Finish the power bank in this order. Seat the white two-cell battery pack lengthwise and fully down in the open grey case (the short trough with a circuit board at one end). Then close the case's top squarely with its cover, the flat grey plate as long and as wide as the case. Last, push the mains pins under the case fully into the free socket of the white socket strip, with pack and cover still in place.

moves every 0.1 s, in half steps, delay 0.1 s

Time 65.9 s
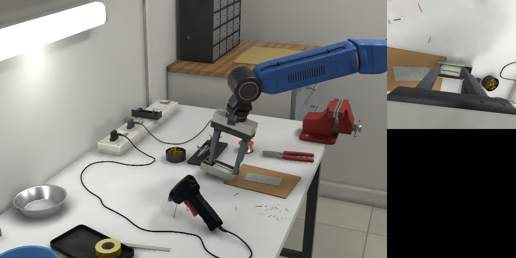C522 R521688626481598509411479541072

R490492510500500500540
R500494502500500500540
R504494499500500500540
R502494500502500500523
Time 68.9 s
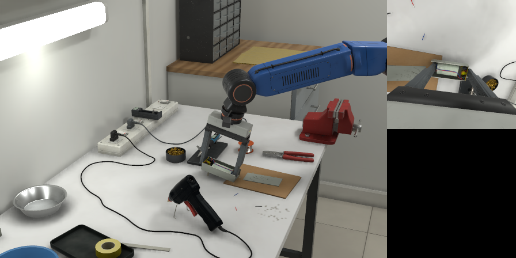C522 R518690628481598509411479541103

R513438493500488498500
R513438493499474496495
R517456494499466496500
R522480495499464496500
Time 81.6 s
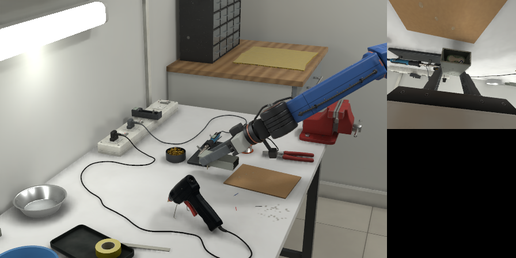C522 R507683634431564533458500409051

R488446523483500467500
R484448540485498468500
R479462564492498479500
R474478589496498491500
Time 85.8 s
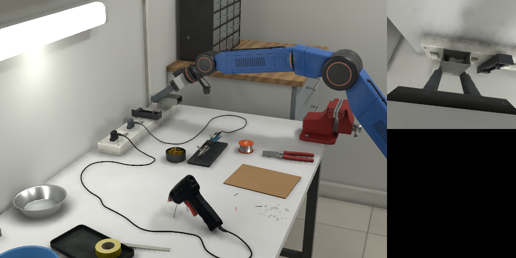C522 R462680763426560531461500408051

R504506499
R503502497
hold
hold
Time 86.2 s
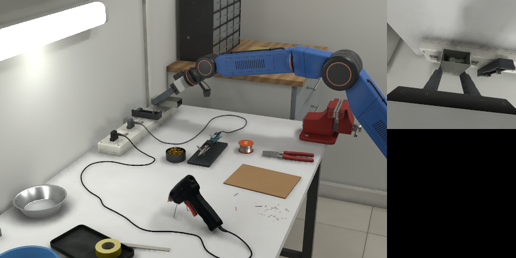C522 R462682763426560531461500408051

R502494500
R502496500
R502504500
R502512498
R500514500
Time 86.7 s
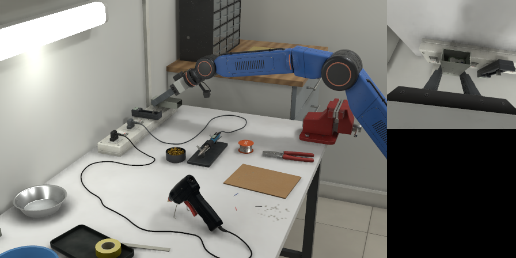C522 R462684763426560531461500408051

R498514500
R494518501
R492526502
hold
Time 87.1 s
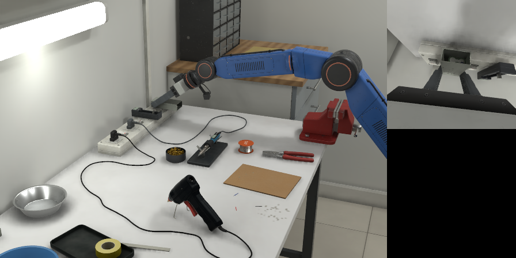C522 R462685763426559531461500408051

R492526502
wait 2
R494514501
R498504498
R500496498
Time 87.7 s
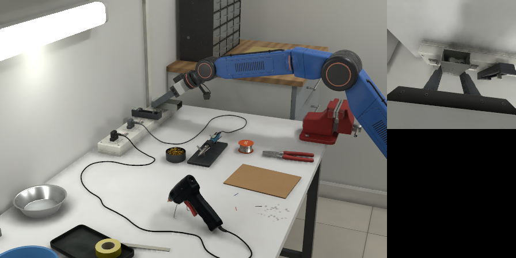C522 R462685763426560531461500408051

R502490498
R502488498
hold
hold
R502492498
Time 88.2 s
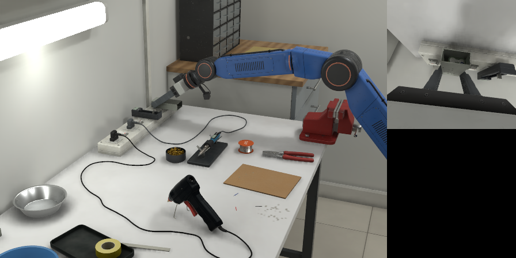C522 R462685763426560531461500408051

R502494498500500500510
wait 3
R502496498
hold
R503494497
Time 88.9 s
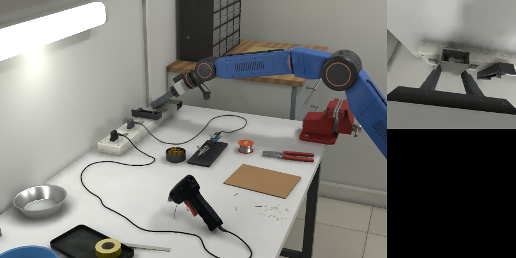C522 R461685763426560531461500408061

R517482492
R532470487
R541462483
R545462480500500500519
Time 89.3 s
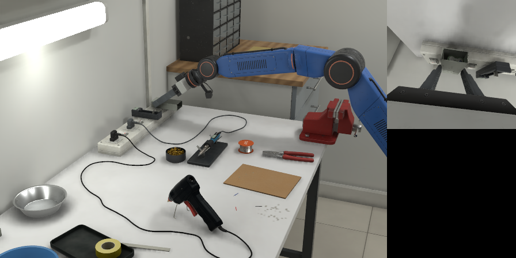C522 R466682761426560531461500408061

R549458479
R554454476
R554454476
R550458477
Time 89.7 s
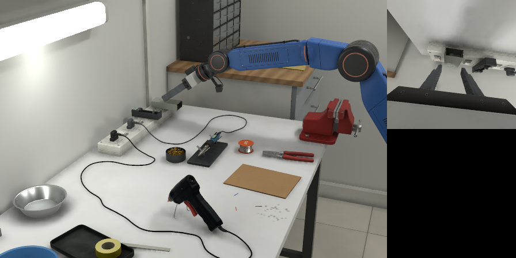C522 R476673756426560531461500408067

R537468484
R526478488
R515488495
hold
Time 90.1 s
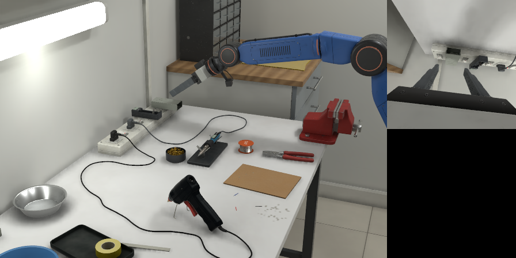C522 R483668754426560531461500408080

hold
hold
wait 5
R500494498
hold
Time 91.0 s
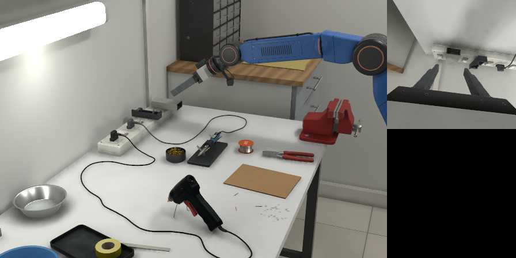C522 R483668754426560531461500408080

R502494498
hold
hold
hold
